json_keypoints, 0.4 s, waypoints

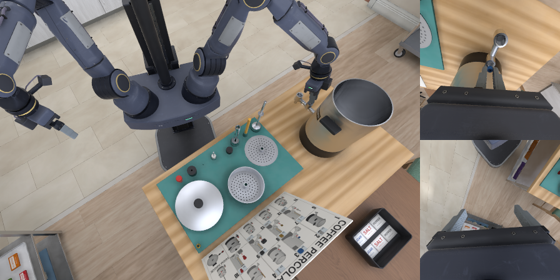R 250 -359 294, 0 0 -100, 64 77 0, 110. L 304 583 145, 22 14 -96, -55 83 0, 13. Base. Camera 680 55 872, -40 8 -91, 27 96 -3
{"right": {"points": [249.7, -359.4, 413.6, 208.4, -409.3, 293.5, 291.6, -309.5, 293.7]}, "left": {"points": [277.2, 565.6, 261.2, 294.6, 596.4, 145.3, 312.7, 569.1, 145.4]}, "base": [0.0, 0.0, 0.000]}

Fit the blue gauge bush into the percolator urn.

{"right": {"points": [249.9, -359.2, 413.6, 208.5, -409.2, 293.5, 291.8, -309.3, 293.7]}, "left": {"points": [276.7, 566.1, 252.3, 295.1, 595.2, 136.5, 311.1, 571.2, 136.5]}}
